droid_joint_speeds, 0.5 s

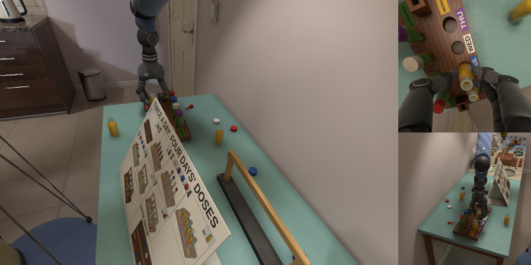R joints 98 14 -117 104 -64 2 43, 676 43 100, 0 0 -100, -72 70 0, 25, tips 0 -24 176, 15 24 178, -15 23 178. Torso joints 762. Camera 337 -680 543, 51 59 -62, 79 -62 6

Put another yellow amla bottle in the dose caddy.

[-0.04, 0.03, 0.00, -0.03, 0.04, 0.00, -0.06, 0.93, 0.000, 0.000, 0.000, 0.000, 0.000, 0.000, 0.000, 0.000, 0.000, 0.000]
